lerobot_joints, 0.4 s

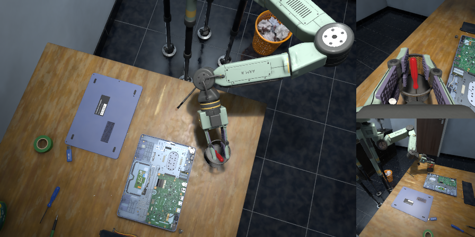R joints -10 104 103 128 149 91 69, 674 -354 112, 87 -24 -44, -26 -97 0, 25. Torso joints 585. Camera 737 -540 1067, -23 12 -97, 47 88 0
{"j1.pos": -9.9, "j2.pos": 103.9, "j3.pos": 103.1, "j4.pos": 127.9, "j5.pos": 148.9, "j6.pos": 91.0, "j7.pos": 68.5, "grip.pos": 21, "t1.pos": 585.3}

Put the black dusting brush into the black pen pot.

{"j1.pos": -10.4, "j2.pos": 104.8, "j3.pos": 101.2, "j4.pos": 128.1, "j5.pos": 147.3, "j6.pos": 91.1, "j7.pos": 69.5, "grip.pos": 21, "t1.pos": 585.0}
